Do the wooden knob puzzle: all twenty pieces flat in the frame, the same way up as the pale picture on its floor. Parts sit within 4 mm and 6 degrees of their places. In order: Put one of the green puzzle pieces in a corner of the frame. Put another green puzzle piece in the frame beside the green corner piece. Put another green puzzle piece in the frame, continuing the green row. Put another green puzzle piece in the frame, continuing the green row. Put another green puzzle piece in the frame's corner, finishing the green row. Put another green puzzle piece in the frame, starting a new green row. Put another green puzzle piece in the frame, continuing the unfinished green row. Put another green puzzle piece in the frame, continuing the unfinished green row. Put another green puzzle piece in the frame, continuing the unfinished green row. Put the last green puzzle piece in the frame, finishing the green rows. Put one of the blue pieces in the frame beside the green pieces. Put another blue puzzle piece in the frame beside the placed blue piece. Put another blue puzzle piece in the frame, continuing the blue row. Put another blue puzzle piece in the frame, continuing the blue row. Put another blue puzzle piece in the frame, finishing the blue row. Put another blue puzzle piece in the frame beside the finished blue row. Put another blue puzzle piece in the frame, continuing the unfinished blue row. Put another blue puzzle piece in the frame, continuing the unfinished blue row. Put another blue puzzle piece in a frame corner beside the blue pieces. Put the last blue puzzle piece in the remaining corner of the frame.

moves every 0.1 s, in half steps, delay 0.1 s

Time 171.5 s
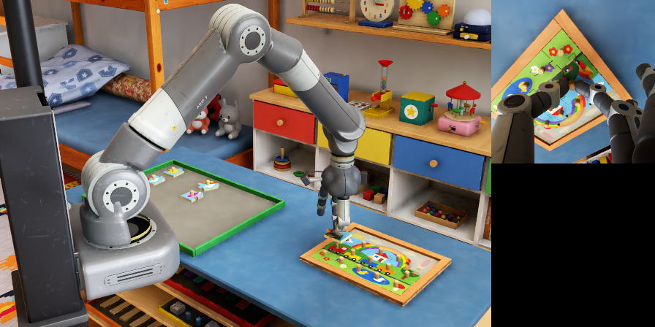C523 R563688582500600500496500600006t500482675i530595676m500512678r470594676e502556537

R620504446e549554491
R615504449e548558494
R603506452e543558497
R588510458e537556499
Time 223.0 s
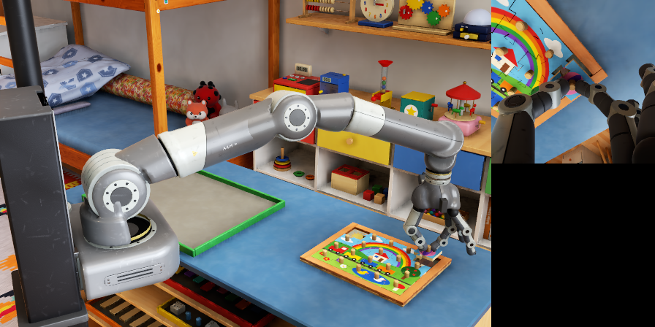C523 R616694571500600500600500504006t500483675i530598675m500512678r470596676e525600543

hold
hold
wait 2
R502502499
R502502501
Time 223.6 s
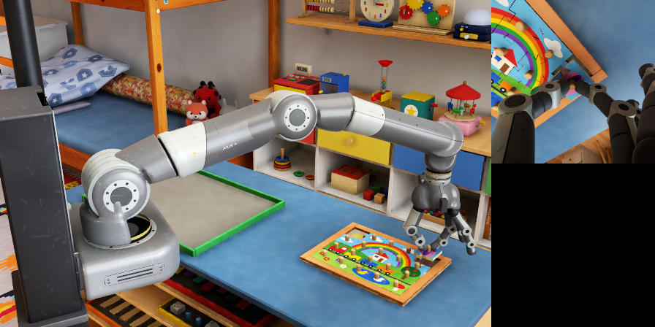C523 R616694571500600500600500504006t500483675i530598675m500512678r470596676e525600543

hold
hold
hold
R501512498
R501522498
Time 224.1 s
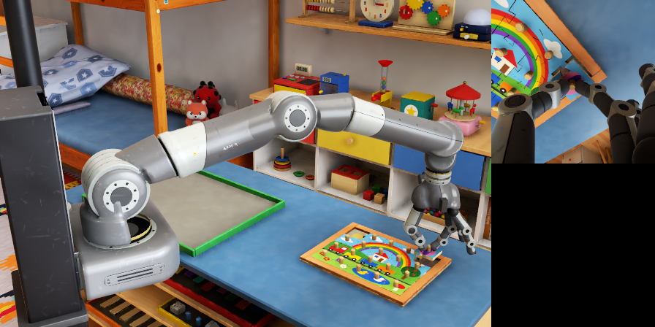C523 R616694571500600500600500504006t500483675i530598675m500512678r470596676e525600543

R501524498
R502520499
R502516499
R502516499
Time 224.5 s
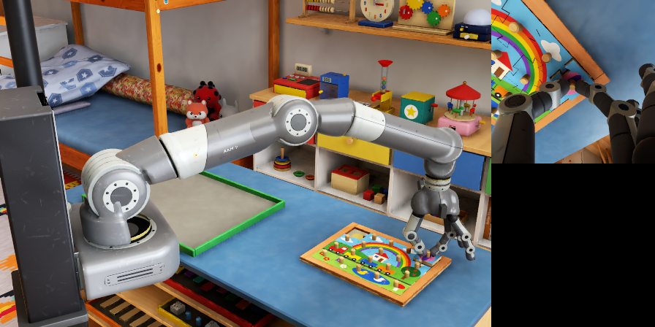C523 R616699571500600500600500504006t500483675i530598675m500512678r470596676e525603543

R501514498
R501518498
hold
hold
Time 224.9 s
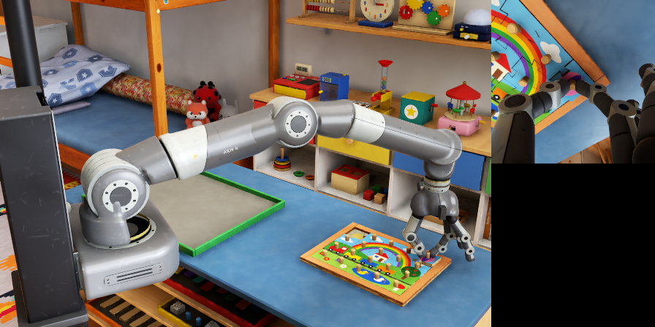C523 R616699571500600500600500504006t500483675i530598675m500512678r470596676e526604544

hold
R501510496
R501504496
R501496496
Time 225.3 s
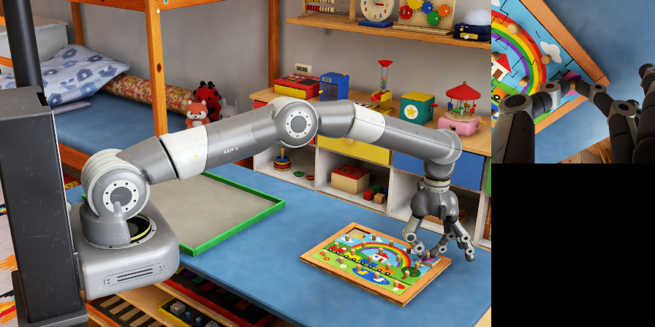C523 R616699571500600500600500504006t500483675i530598675m500512678r470596676e526604544

R501488498
R504484499
R502486499
R501494498
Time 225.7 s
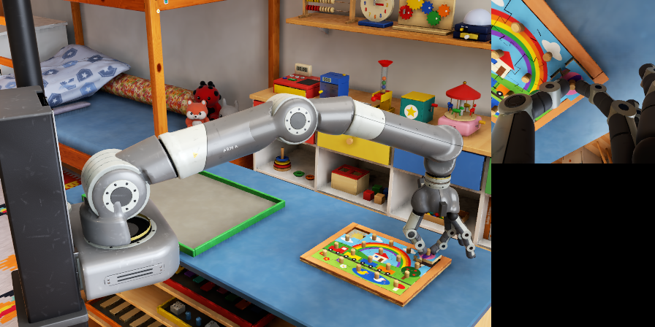C523 R616696571500600500600500504006t500483675i530598675m500512678r470596676e525602543

hold
hold
hold
R500506500502500501500
R500510500504500501500
